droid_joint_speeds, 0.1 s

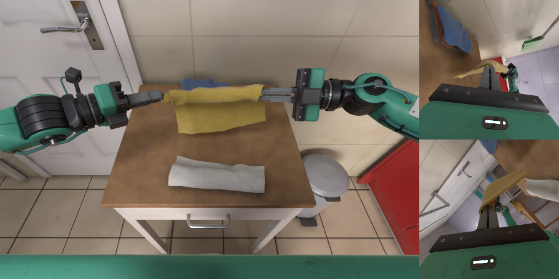R joints 58 66 -62 123 -37 30 -121, 503 -122 989, 17 98 -13, -57 -1 -82, 2. L joints 64 71 -70 137 -128 15 -91, 496 125 988, 53 -83 -19, -33 -41 85, 3. Torso joints 516. Base. Head 0 52. Camera 129 0 1300, 61 0 -79, 0 -100 0

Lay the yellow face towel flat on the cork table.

[-0.06, 0.02, 0.03, 0.06, -0.17, -0.06, -0.23, 1.00, -0.12, -0.03, 0.10, 0.11, -0.53, 0.27, -0.14, 1.00, -0.001, 0.000, 0.000, 0.00, 0.00, 0.00]
